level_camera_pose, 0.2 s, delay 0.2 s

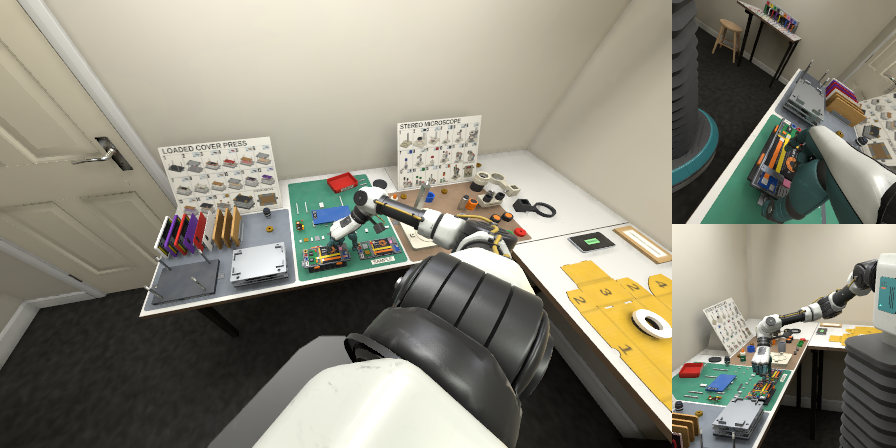R 23 664 450, 0 99 -12, -98 -3 -21, 52, tips 16 1 125, 15 93 125, 6 43 74, -10 40 67, -22 39 60. Base. Head -47 49. Camera 1504, 0 76 65, 100 0 0
R506666363500599488402497479052t500500500i500500500m500500500r500500500l500500500 B500500500 E500500

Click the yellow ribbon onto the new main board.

R507666363499599489402497479053t499499500m500501500l501500499
